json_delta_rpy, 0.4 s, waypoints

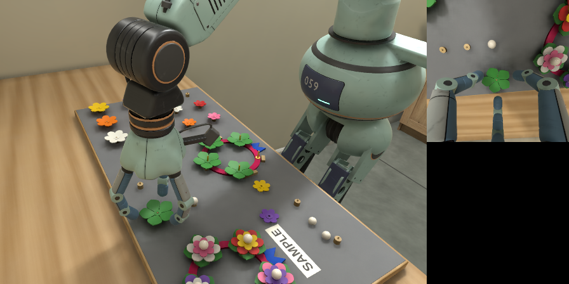R 624 197 51, 0 0 -100, 59 81 0, 60, tips 0 -37 147, 33 19 147, -33 19 147. Base. Camera 752 558 437, -44 -70 -56, -86 50 5

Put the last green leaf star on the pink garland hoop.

{"arm": {"position": {"x": -0.1, "y": 0.2, "z": -3.6}, "rotation": {"roll": 0.0, "pitch": -0.1, "yaw": 0.0}, "grip": 0.31, "thumb": {"thumb_x": 0.0, "thumb_y": 8.1, "thumb_z": 0.0}, "index": {"index_x": -6.9, "index_y": -3.7, "index_z": 0.0}, "middle": {"middle_x": 7.5, "middle_y": -3.7, "middle_z": 0.0}}, "base": {"forward": 0.1, "left": 0.0, "turn_left": 0.0}}
